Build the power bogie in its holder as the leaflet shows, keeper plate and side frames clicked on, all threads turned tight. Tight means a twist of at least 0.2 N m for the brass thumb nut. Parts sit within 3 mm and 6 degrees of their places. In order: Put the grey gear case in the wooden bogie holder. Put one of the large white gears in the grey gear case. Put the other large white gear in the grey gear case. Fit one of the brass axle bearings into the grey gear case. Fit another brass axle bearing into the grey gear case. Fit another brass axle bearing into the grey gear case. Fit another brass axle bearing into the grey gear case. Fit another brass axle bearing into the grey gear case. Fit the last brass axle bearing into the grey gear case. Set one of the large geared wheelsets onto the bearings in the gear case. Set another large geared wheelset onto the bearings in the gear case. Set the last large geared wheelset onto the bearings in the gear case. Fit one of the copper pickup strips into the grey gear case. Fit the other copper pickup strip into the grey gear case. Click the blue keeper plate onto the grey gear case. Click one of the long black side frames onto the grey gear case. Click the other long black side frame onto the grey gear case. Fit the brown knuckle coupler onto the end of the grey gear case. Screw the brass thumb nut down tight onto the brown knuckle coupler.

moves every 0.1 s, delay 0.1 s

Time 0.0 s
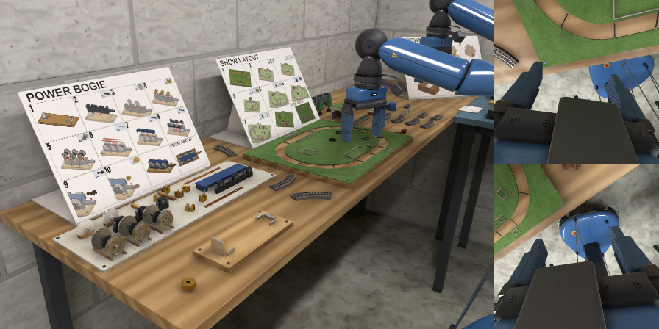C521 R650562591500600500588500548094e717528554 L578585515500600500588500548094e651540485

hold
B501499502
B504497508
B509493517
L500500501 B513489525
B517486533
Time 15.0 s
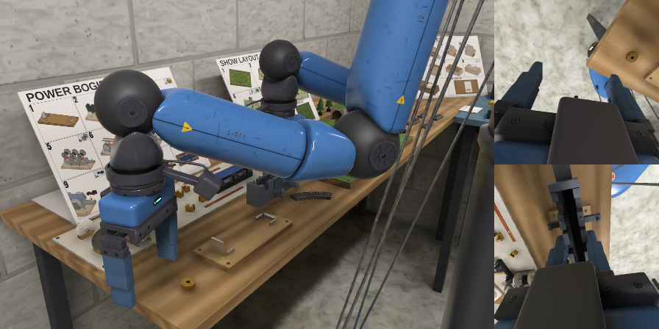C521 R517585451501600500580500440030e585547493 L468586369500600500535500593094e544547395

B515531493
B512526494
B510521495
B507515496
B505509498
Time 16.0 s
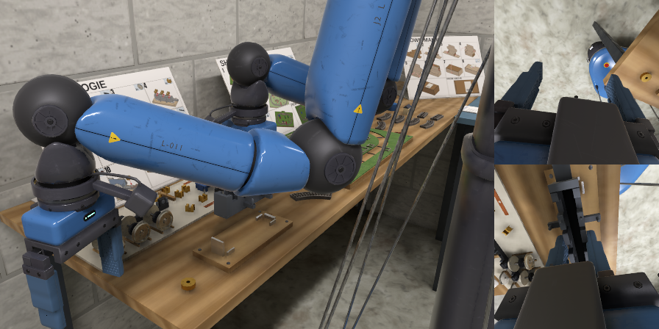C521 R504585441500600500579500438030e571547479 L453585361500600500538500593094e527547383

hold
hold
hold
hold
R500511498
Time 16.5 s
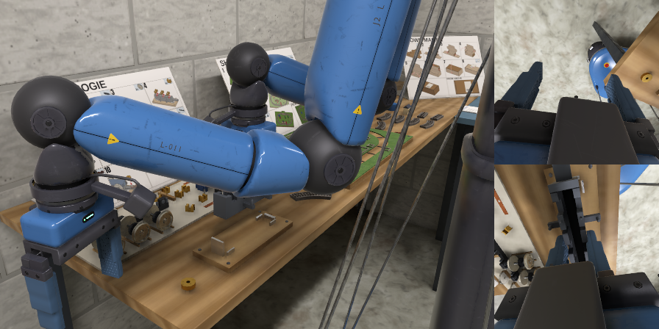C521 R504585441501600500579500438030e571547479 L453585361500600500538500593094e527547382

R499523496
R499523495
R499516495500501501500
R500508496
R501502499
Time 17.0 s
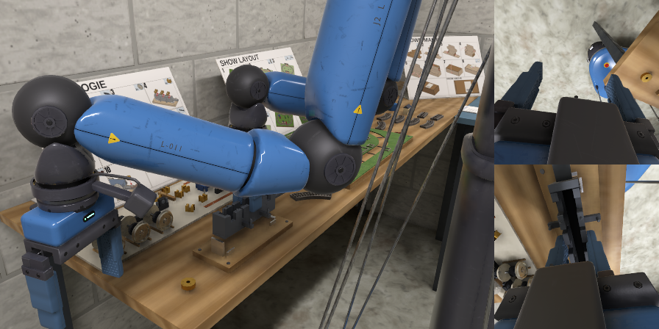C521 R504595439500600500578500438030e572547479 L453585361500600500538500593094e527547383

hold
hold
hold
R499501500
R499502499
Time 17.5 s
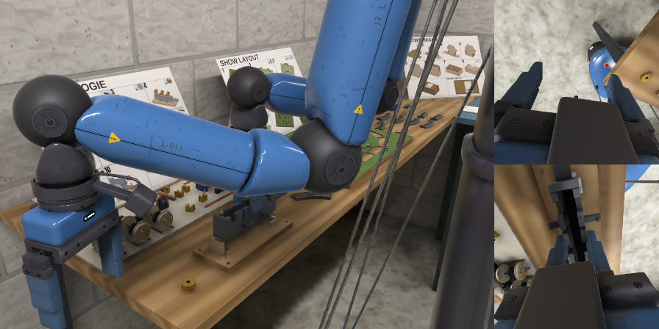C521 R504595439500600500578500438030e572547479 L453585361500600500538500593094e527547383

R499503499
R500504500
R500505500
R500505500
R500505500
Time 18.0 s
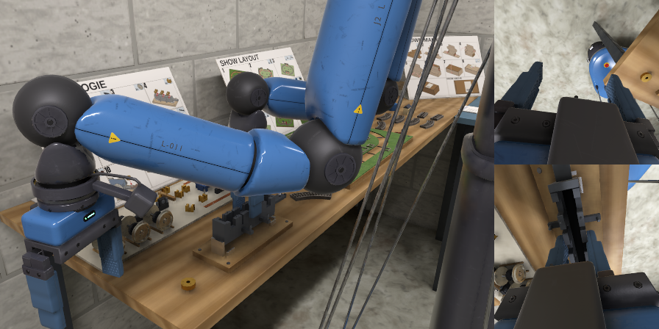C521 R503598439500600500578500438030e572547479 L453585361500600500538500593094e527547383

R500504500
R500504500
R500505500
R500505500
R500505500
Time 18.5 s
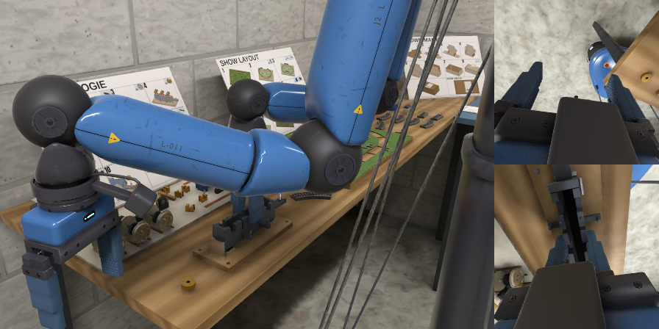C521 R503601438500600500578500438030e572547479 L453585361500600500538500593094e527547383

R500505500
R500505500500500500500
R500506500
R500507500
R500499500500500500500
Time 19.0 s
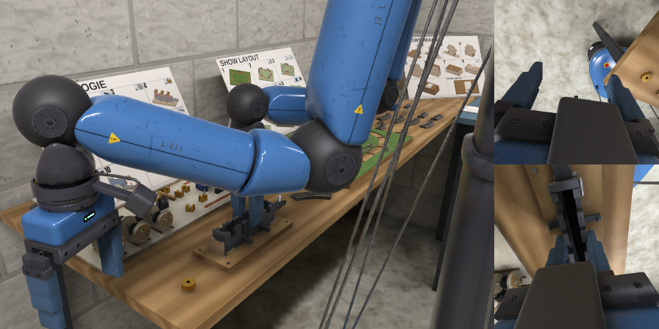C521 R503602438500600501578500438030e572547479 L453585361500600500538500593094e527547383

hold
hold
hold
hold
hold
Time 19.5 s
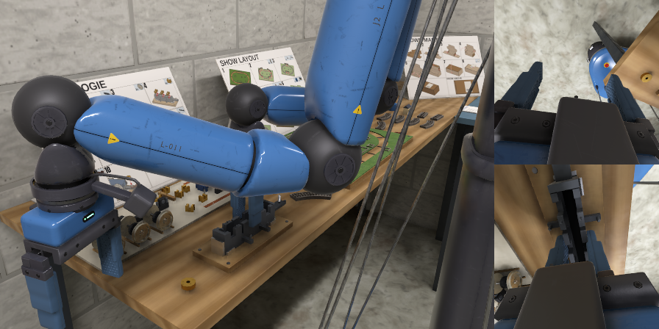C521 R503602438500600501578500438030e572547479 L453585361500600500538500593094e527547383

R500499500499500501500
R500500500
hold
R500501500
hold
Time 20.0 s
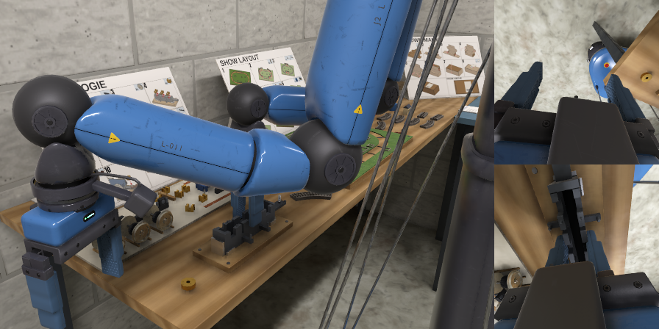C521 R503602438500600500578500438030e572547479 L453585361500600500538500593094e527547383

R500502500
R500503500
R500505500
R500507500
R500499500500500500500
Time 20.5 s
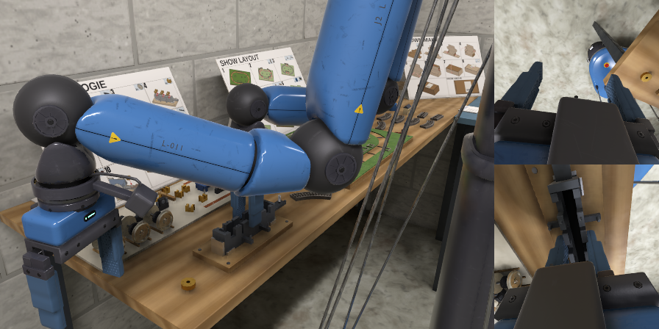C521 R503602438500600500578500438030e572547479 L453585361500600500538500593094e527547383

hold
hold
R500500500
hold
hold
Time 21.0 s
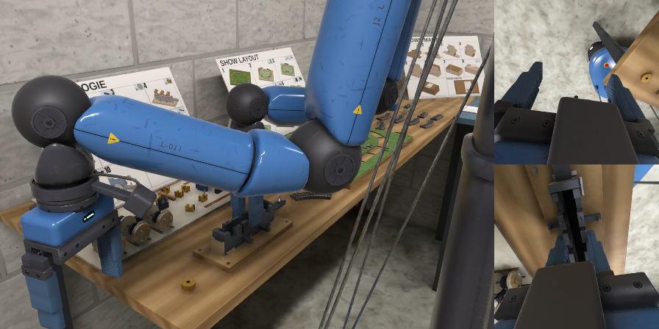C521 R503602438500600500578500438030e572547479 L453585361500600500538500593094e527547383

R500494500499500501500
R500488500
R500486500500500500500
R500488500
R500490500
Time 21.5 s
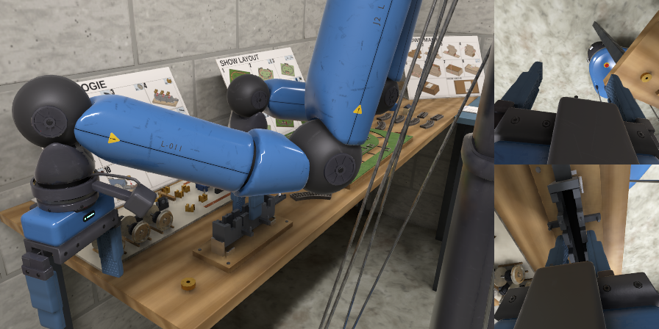C521 R503598438499600500578500438030e572547480 L453585361500600500538500593094e527547383

R500492500
R500495500
hold
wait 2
R501500500
R501502500
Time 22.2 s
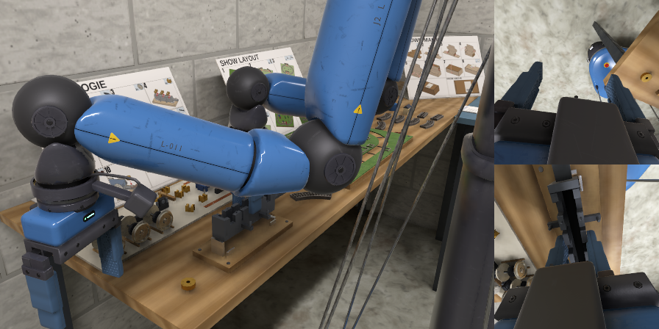C521 R503595438499600500578500438030e572547479 L453585361500600500538500593094e527547383

R501503500
R500504500
R500505500
R500505500
R500504500
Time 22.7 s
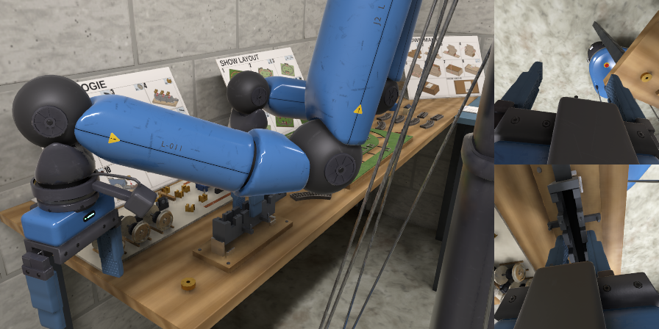C521 R503598438499600500578500438030e572547479 L453585361500600500538500593094e527547383

R500504500
R500504500
R501505500
R501505500
R500504500
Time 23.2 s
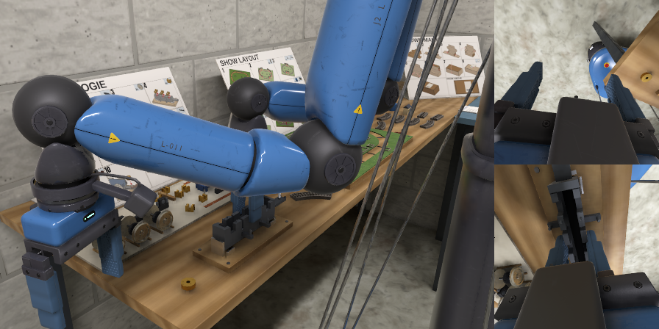C521 R503600438499600500578500438030e572547480 L453585361500600500538500593094e527547383

R500504500
R500504500
R500505500
R500506500
hold
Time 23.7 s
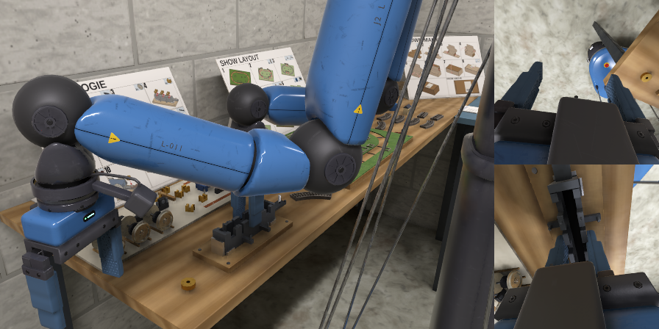C521 R503602438500600500578500438030e572547479 L453585361500600500538500593094e527547383

R500499500500500500500
hold
hold
hold
hold
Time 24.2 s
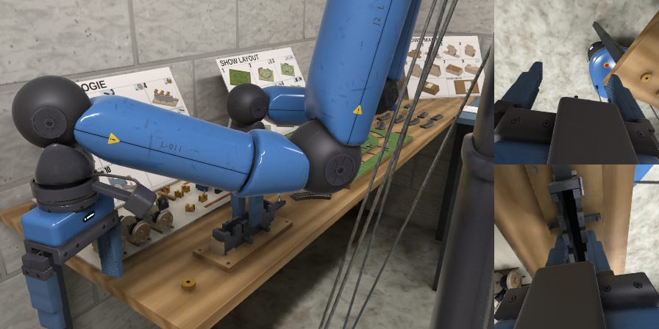C521 R503602438500600500578500438030e572547479 L453585361500600500538500593094e527547383

hold
R500494500
R500488500
R500486500
R500488500
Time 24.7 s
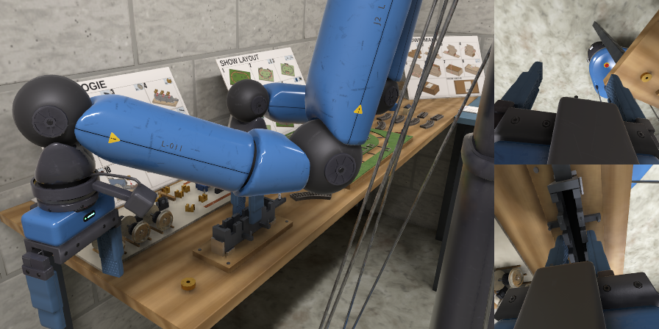C521 R503600438500600500578500438030e572547479 L453585361500600500538500593094e527547383

R501490500
R501492500
R500495500
hold
hold
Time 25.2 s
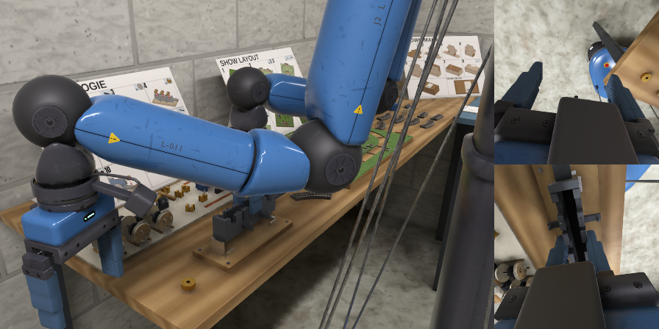C521 R503595438500600500578500438030e572547479 L453585361500600500538500593094e527547383

hold
R501500500
R501502500499500501500
R500503500
R500504501
R500505500
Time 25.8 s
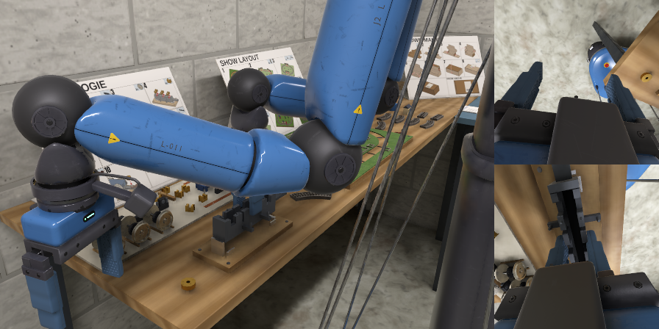C521 R503596438499600499578500438030e572547480 L453585361500600500538500593094e527547383

R500505500
R500504500
R500504500
R500505500
R500505500
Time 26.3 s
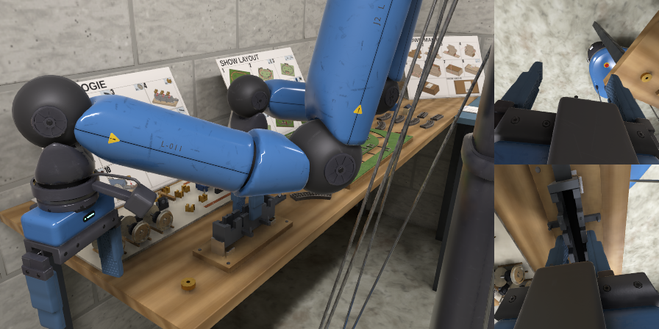C521 R503599438499600499578500438030e572547480 L453585361500600500538500593094e527547383

R501505500
R501504500
R500504500
R500505500
R500505500
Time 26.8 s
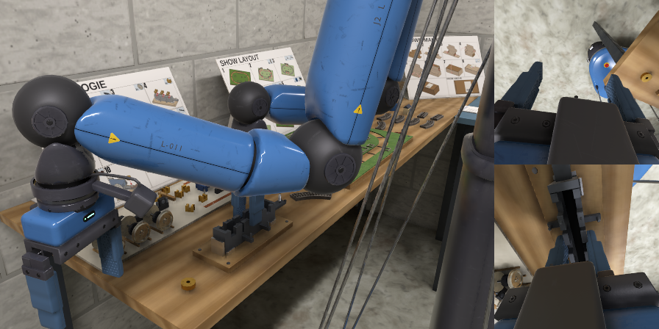C521 R504602438499600499578500438030e573547480 L453585361500600500538500593094e527547383

R500506500
R500507500
R500499500
hold
hold
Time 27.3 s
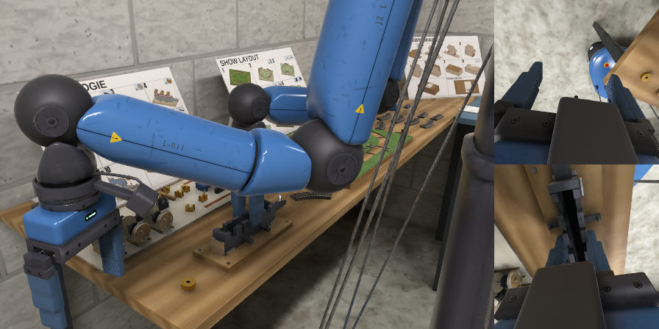C521 R504602438499600500578500438030e572547480 L453585361500600500538500593094e527547383

hold
hold
hold
R501494500
R500488500
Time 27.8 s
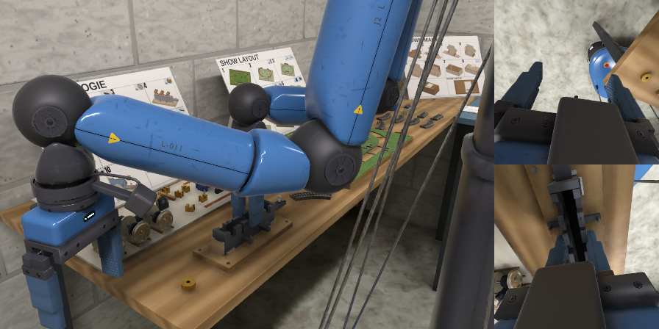C521 R504602438499600499578500438030e573547480 L453585361500600500538500593094e527547383

R500487500
R500488500
R500490500
R500492500
R500495500
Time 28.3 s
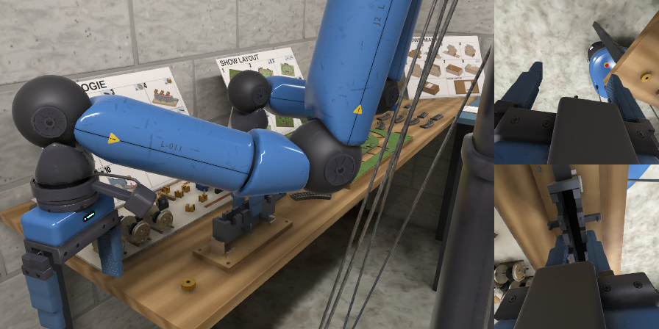C521 R503596438499600499578500438030e572547480 L453585361500600500538500593094e527547383

hold
hold
hold
hold
R501501500
R500503500
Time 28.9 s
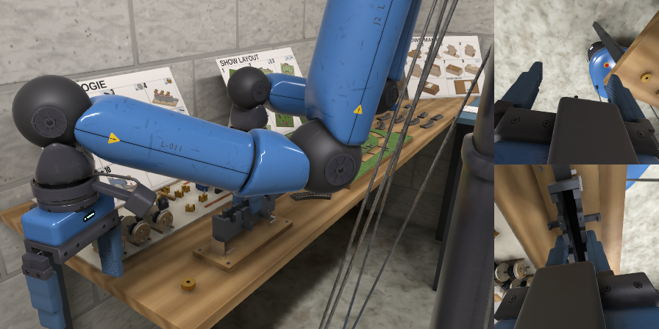C521 R503595438499600499578500438030e572547479 L453585361500600500538500593094e527547383

R500505500
R500505500
R501504500
R500504500
R500504500
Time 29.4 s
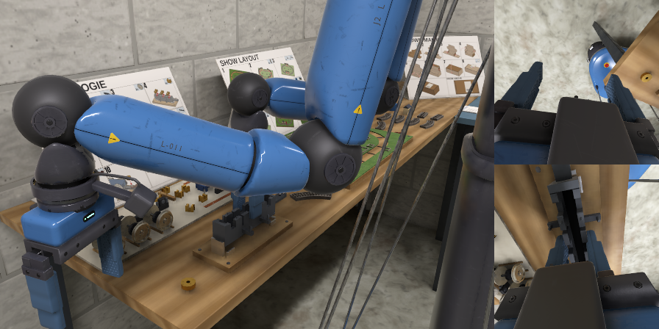C521 R504598438499600499578500438030e572547480 L453585361500600500538500593094e527547383

R500504500
R500504500
R500505500
R500505501
R501504500
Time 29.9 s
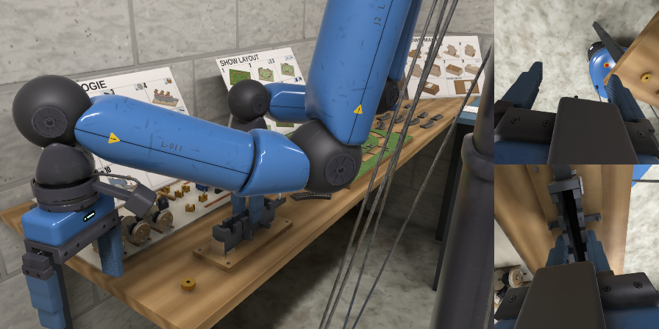C521 R503601438499600499578500438030e573547480 L453585361500600500538500593094e527547383

R500504500
R500503500
hold
hold
R500499500
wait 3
R500500500500500500510
R500500500500500500504
R500495500 L500501502500499500500
